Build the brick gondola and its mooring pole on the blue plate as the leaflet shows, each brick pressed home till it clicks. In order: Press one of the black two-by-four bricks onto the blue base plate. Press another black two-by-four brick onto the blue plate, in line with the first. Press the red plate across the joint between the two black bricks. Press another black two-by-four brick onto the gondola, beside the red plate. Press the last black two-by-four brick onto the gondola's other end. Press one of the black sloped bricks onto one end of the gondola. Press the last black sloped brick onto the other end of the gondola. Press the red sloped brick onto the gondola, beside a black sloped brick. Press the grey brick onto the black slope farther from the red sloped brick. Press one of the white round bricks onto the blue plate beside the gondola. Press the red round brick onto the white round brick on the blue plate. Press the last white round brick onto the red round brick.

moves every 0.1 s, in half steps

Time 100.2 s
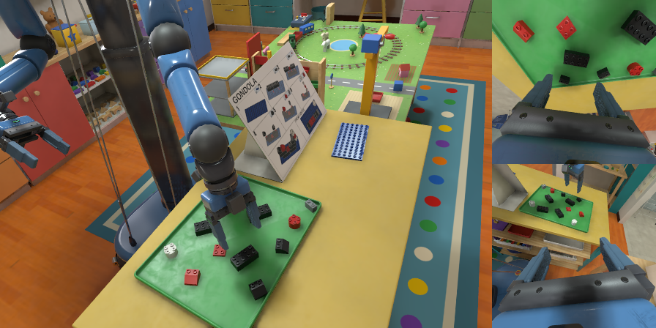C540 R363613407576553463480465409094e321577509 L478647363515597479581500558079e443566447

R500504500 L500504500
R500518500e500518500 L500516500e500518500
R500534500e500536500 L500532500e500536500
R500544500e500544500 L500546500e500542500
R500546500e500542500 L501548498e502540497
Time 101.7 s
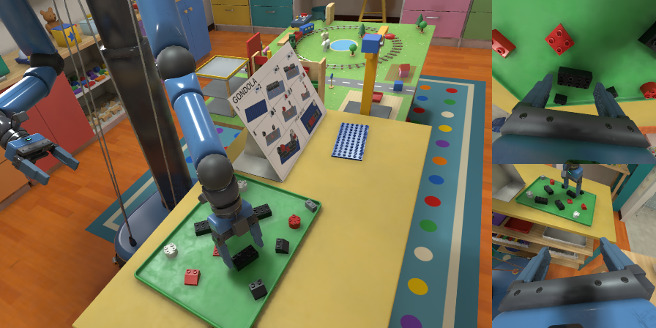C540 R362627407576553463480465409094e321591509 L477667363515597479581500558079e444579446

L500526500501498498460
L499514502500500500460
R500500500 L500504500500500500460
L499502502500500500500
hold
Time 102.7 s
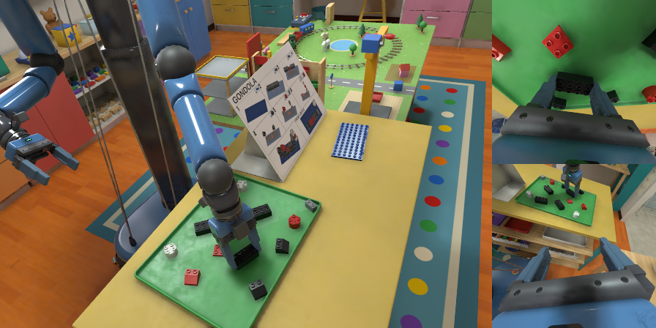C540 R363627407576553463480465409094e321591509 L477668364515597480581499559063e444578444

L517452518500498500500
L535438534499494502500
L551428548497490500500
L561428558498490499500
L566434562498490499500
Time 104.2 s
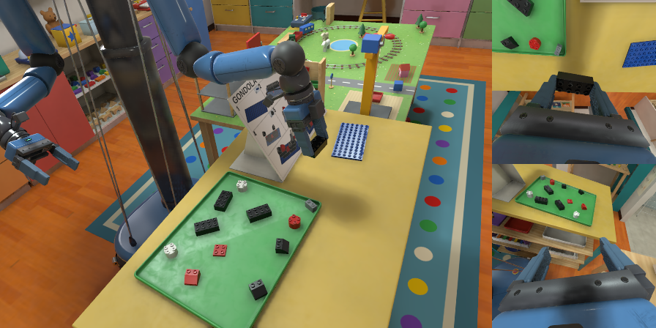C540 R362627407576553463480465409094e321591509 L529629417525596485561496579063e450588472

L567504585504488505500
L563512587502488507500
L559518589501488506500
L555524591500488503500
L552532591500490503500
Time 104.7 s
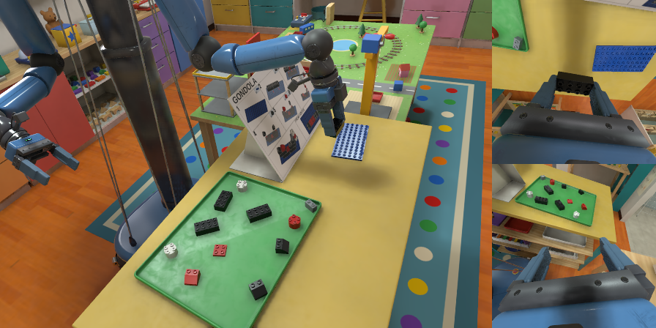C540 R363627407576553463480465409094e321591509 L546634441521597489552498585063e459586476

L550536590500490503500
L549540589500488500500
L544546588498488499500
L543550587498490499500
L540552587500490497500
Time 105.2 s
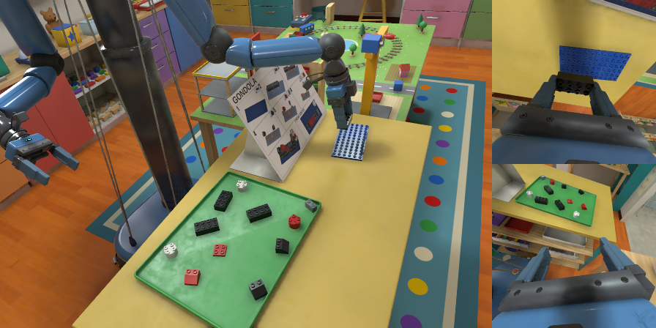C540 R363627407576553463480465409094e321591509 L559647466522597490544500590063e466583483

L538556583500488497500
L534560578500490497500
L526552562500492497500
L516540539500494497500
L507526518
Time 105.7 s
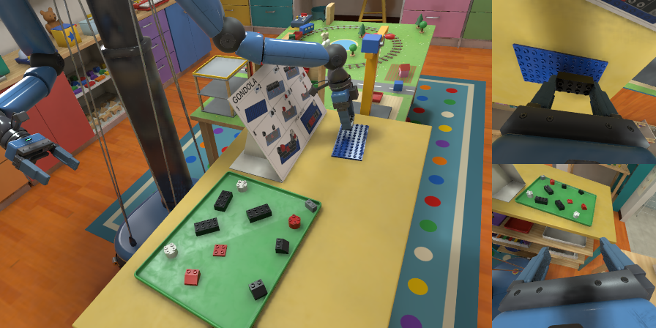C540 R363627408576553463480465409094e321591509 L566661483524597490536500593063e475579489

L502514504
L500508500
R500500500
hold
hold
L500514497
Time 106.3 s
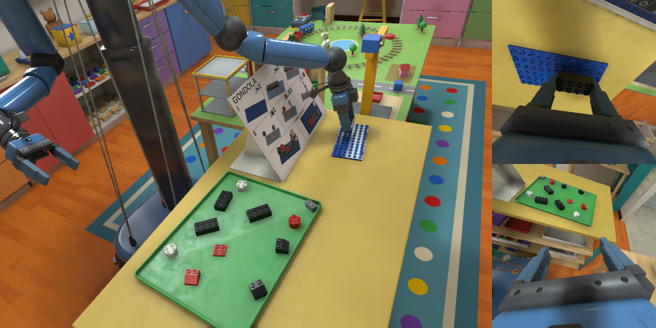C540 R363627407576553463480465409094e321591509 L566663483525596491536500593063e477578489

L500528497502500501500
L501526498
L500518500
L500510500
L498508499
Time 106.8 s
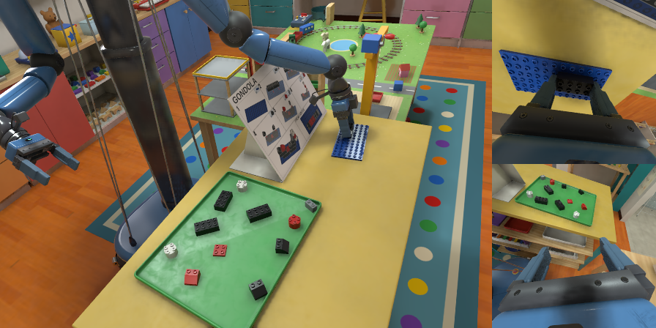C540 R363627407576553463480465409094e321591509 L566669482524597491536499593063e481575488

L500508500
L498512499
L498516499500500503500
L497520500
L497520500
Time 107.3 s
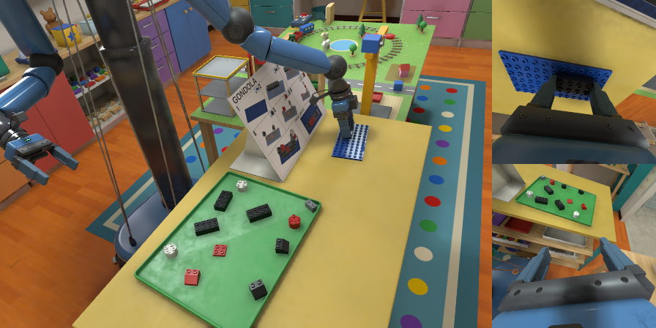C540 R362627408576553463480465409094e321591509 L566669482524597491537499593063e483573488

hold
hold
L498528499500500503500
L497534500499500504500
L496530499
hold
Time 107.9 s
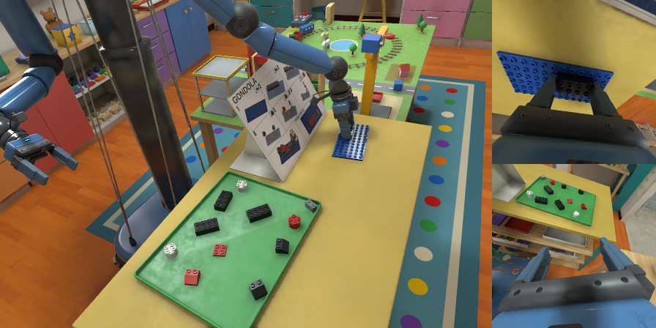C540 R362627408576553463479465409094e321591509 L567670482523597491537500593064e488570489

hold
hold
hold
L497514500
L500502500500500500512
L500500500
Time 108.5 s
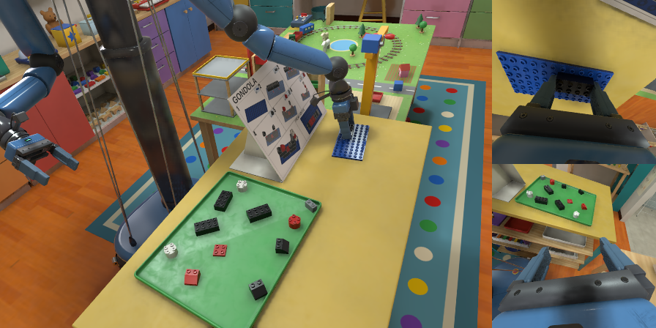C540 R363627407576553463480465409094e321591509 L567670482523597491537500593063e484573489

hold
hold
hold
hold
L501496498
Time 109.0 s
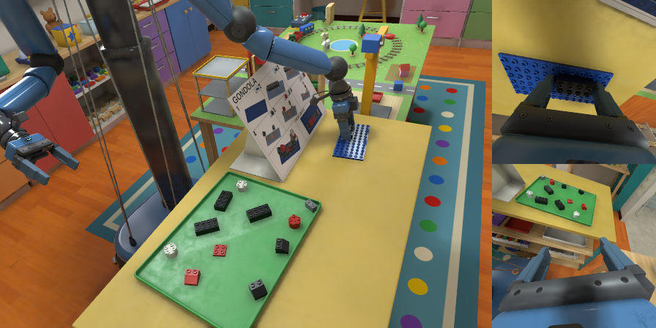C540 R362627408576553463480465409094e321591509 L566670482523597491537500593075e484573489

L498476493
L491452486500498500500
L478432469499492502500
L467422450499488502472
L459422437499488502500
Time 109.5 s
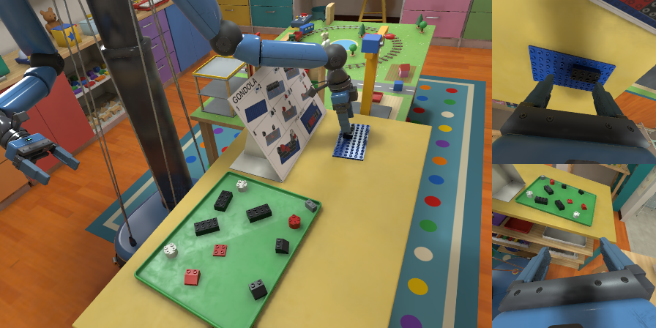C540 R363627408576553463480465409094e321591509 L562656476523597492532501595075e471581486

L456430432498486503500
L454438428498486503500
L448444426499486502500
L439452425497486500500
L435458424497488498500
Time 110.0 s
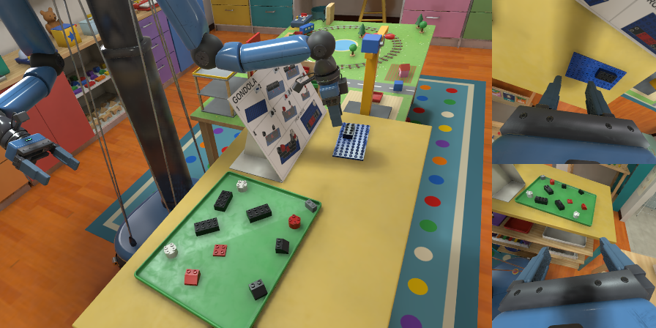C540 R363627407576553463480465409094e321591509 L548639456523597493519502598047e458587481

L432464424495488496500
L429472425494486495500
L426480425492486494500
L422488427492488494500
L420496430491488498500
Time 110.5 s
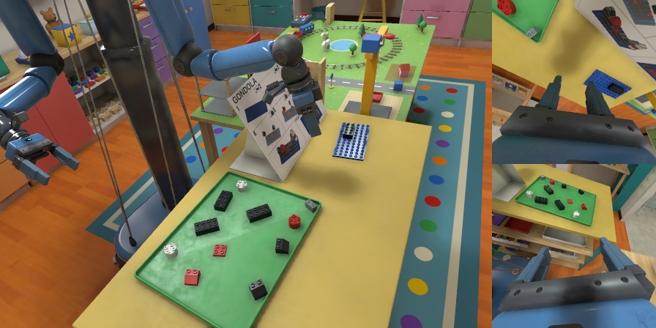C540 R363627407576553463480465409094e321591509 L528632435529595491507507600047e443590480

L416502432492488504500
L412508437497490508500
L410514443502490511500
L408516446504490511500
L407516448504490508500
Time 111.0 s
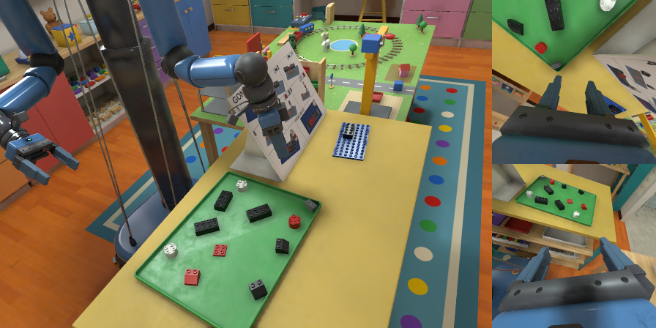C540 R363627407576553463480465409094e321591509 L504635418524597493495508600047e436591480

L407518448504490505500
L407520448504490505500
L408520449502490507500
L409522452502490507500
L409526452504492505500
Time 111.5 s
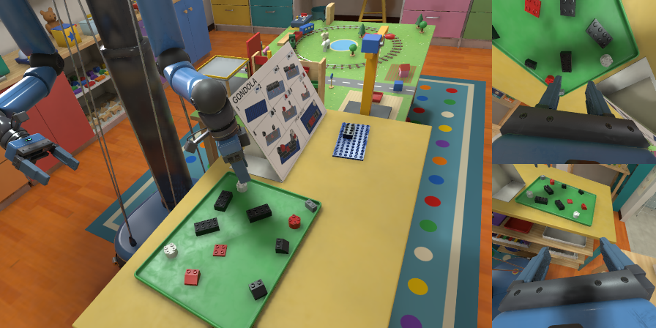C540 R363627407576553463480465409094e321591509 L478640404520598499485504599047e434591477

L408528449502492504500
L408530449502490504500
L412532454504490505500
L432530464502492504500
L455530477500496503500
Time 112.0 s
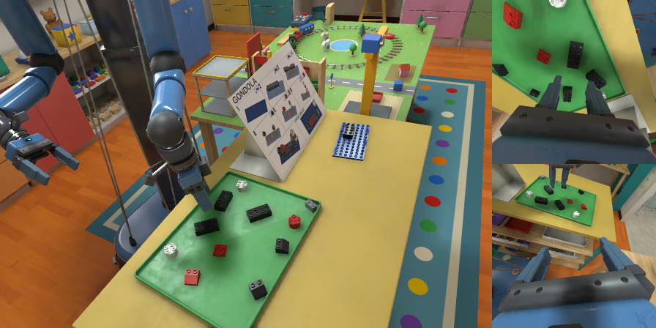C540 R363627407576553463480465409094e321591509 L454649392518598504477500597047e432589468

L478526489500498503500
L494520498
L500512500
hold
hold
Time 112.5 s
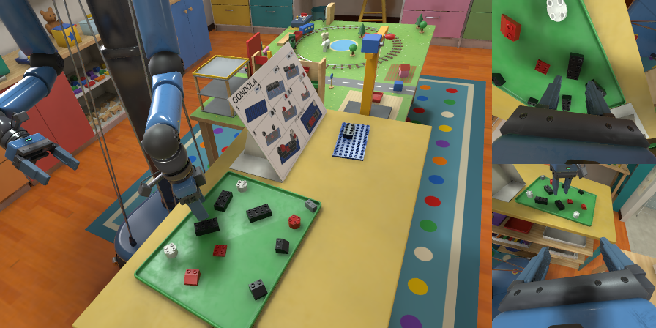C540 R363627407576553463480465409094e321591509 L451653390517599504476500597047e431589467

hold
R500504500 L502504501
R500518500e500518500 L502516501e500518500
R500532500e500534500 L500532500e500534500
R500538500e500542500 L500538500e500542500
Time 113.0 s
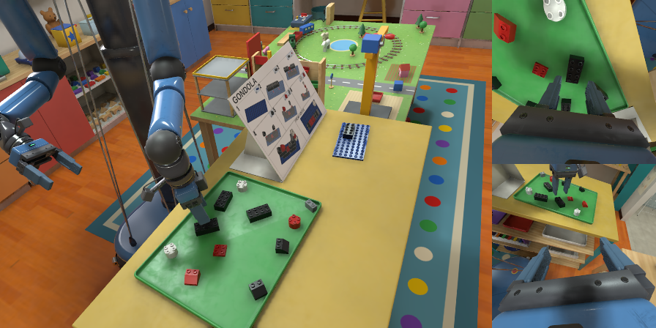C540 R363632407576553463480465409094e321595509 L451659390517599504476500597047e431593467

R500530500e500534500 L500530500e500534500
R500516500e500518500 L500516500e500520500
hold
hold
hold
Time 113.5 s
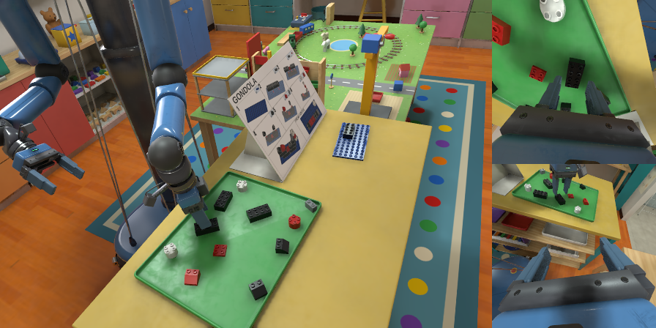C540 R363635407576553463480465409094e321599509 L451662390517599504476500597047e431597467

hold
L500522500
L501542498
L501538498
L500526500500502500460
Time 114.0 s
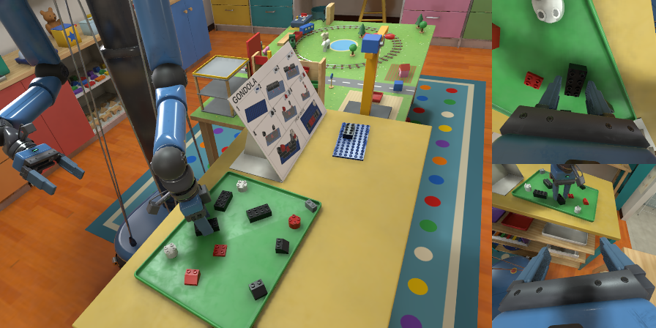C540 R363636407576553463480465409094e321599509 L451669390517599504476500597047e431597466

L499514502500502500460
L499506502500500500460
L500502500500500500460
L500500500500500500469
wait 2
L502496501
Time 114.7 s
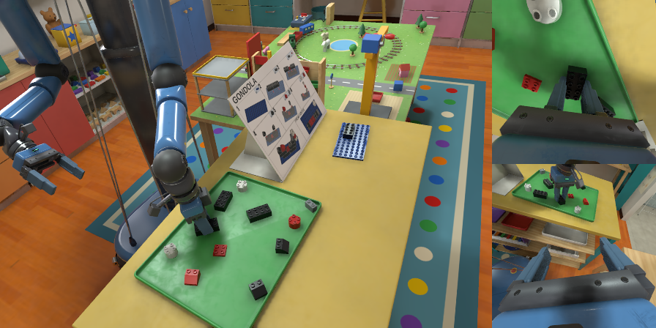C540 R363636407576553463480465409094e321599509 L451670390517598504476500597031e431597465

L503488500
L510472497498498499500
L524456495498496499500
L550444490495490496500
L575440483490484493500
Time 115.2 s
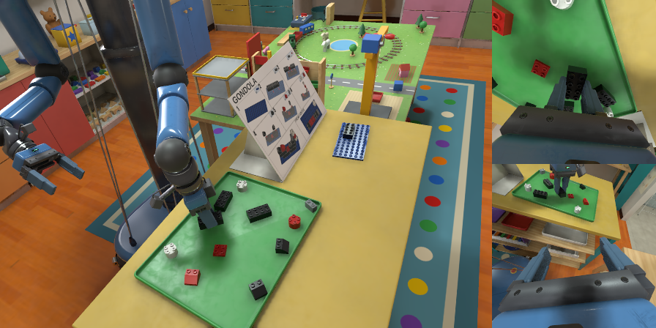C540 R363635407576553463480465409094e321599509 L457661389518598503472502596031e433597465

L589448481488482493500
L596458482486480492500
L604466485484482491500
L606476489486484489500
L605484493496484489500
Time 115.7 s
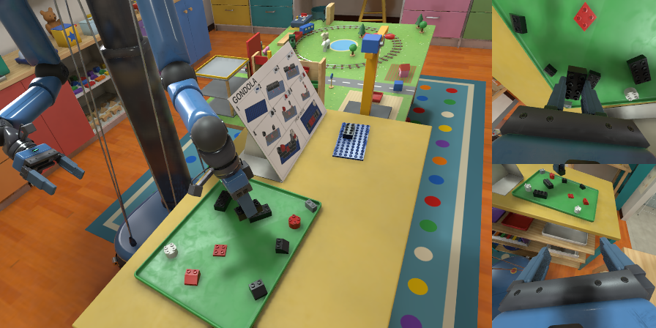C540 R363636407576553463480465409094e321599509 L485650384525596494457517589031e439595462

L603490502508486493500
L604492511512486497500
L602496521514484501500
L596498535514482505500
L591498548510482510500
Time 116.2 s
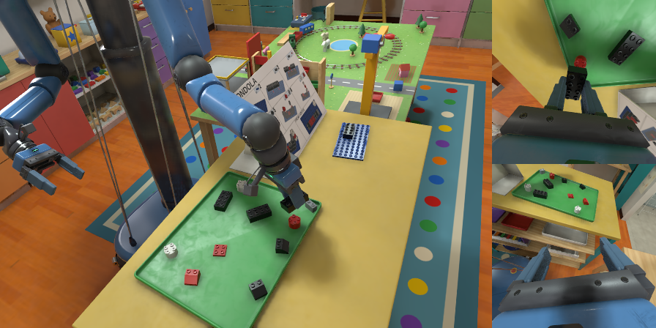C540 R363636407576553463480465409094e321599509 L513649389526596508444509582031e454588451

L583498562507482510500
L577500570506480509500
L571504575504480508500
L566504579501480506500
L559506584500480503500
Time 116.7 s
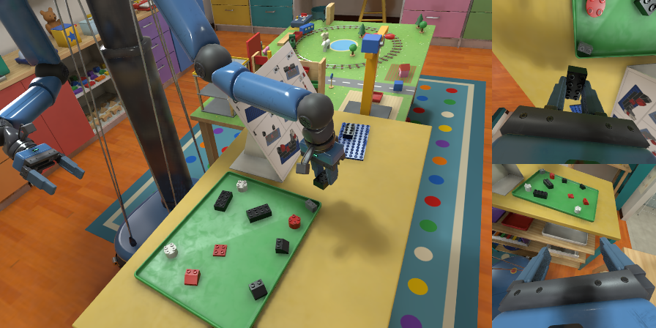C540 R363635407576553463480465409094e321599509 L533649406516597516431500572031e467583453

L556508589500482503500
L551510593499482502500
L546512592500480500500
L542514594500480500500
L541514596497482500500
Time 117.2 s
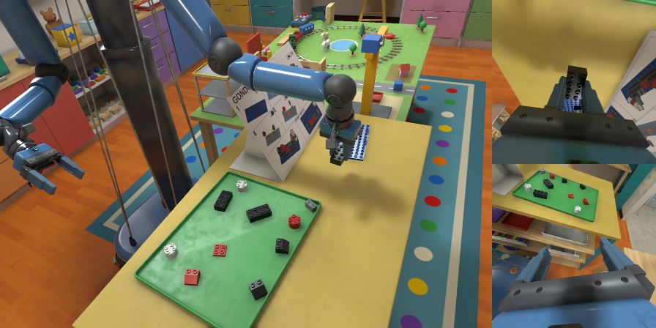C540 R363635407576553463480465409094e321599509 L548653434510598518417499556031e474584463

L537516598497482500500
L534518598498482499500
L531520598498482499500
L528524593498482499500
L522524574498486499500
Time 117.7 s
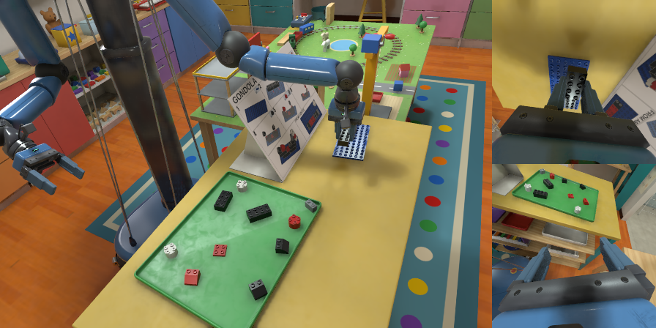C540 R363635407576553463480465409094e321599509 L558658461507598516409500541031e479583474

L515522551500490500500
L506518525
L502512507
L498506499
L498502499
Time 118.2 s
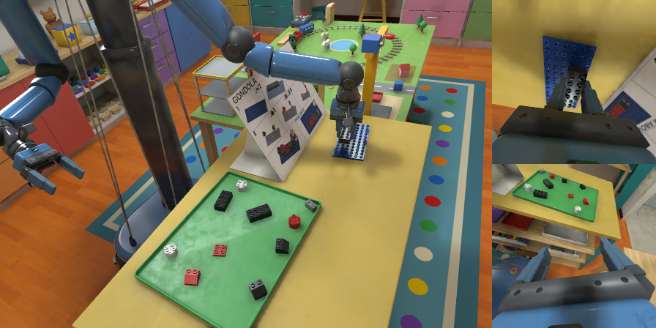C540 R363636407576553463480465409094e321599509 L560663468507598517407500537031e482582476

L500502500
hold
hold
hold
L504508498499500502500
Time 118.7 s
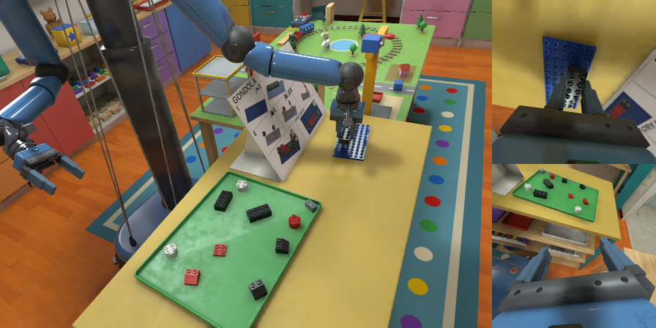C540 R363635407576553463480465409094e321599509 L560664468506598517407500537031e482582476

L506518499
L504520501
L502520501
L502514501
L500510500
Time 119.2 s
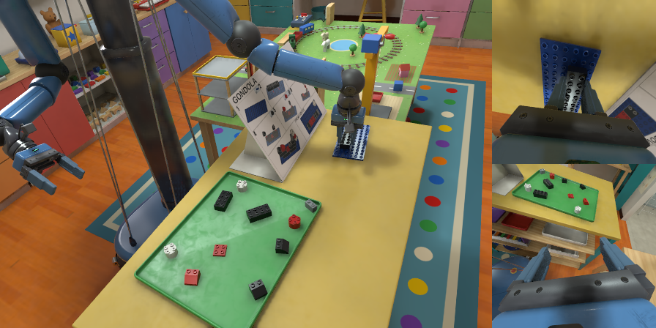C540 R363635407576553463480465409094e321599509 L561669468506599516407499537031e486578475

L500510500
L500512500
L500518500499500502500
L499522502
hold
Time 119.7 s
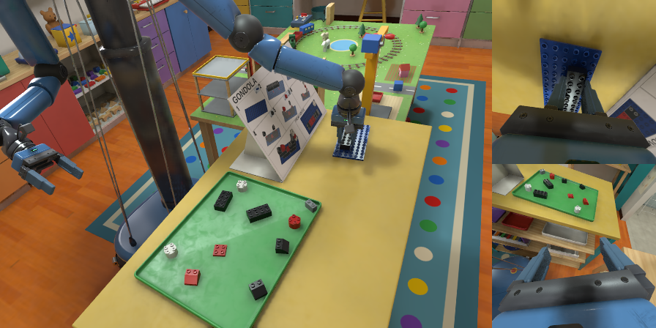C540 R362636408576553463479465409094e321599509 L561669468506598516407500537031e489575475

hold
L499530502
L497536500498500503500
L497536500
hold
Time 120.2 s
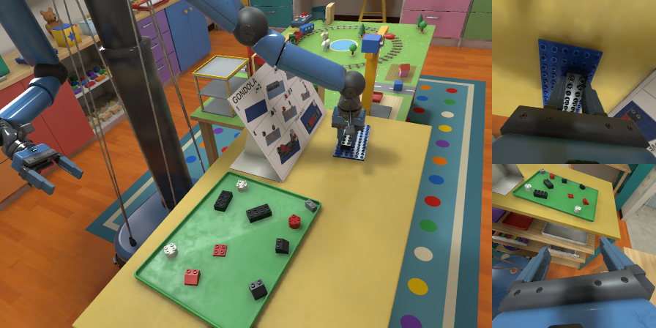C540 R362636408576553463480465409094e321599509 L561671468505599515407499537032e493571474

hold
L493524502
hold
hold
L494512501
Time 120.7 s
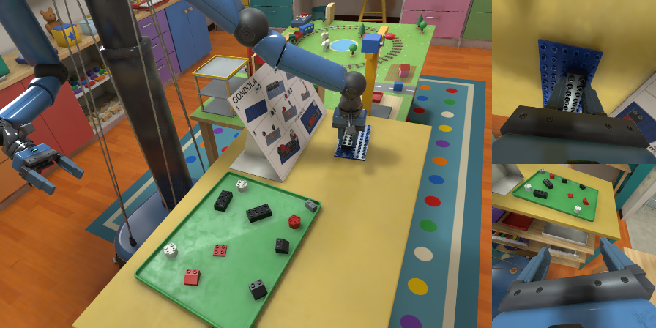C540 R362636408576553463480465409094e321599509 L562671468506599515407500537031e493571474

L498502499500500500512
L500500500
hold
hold
L497500500
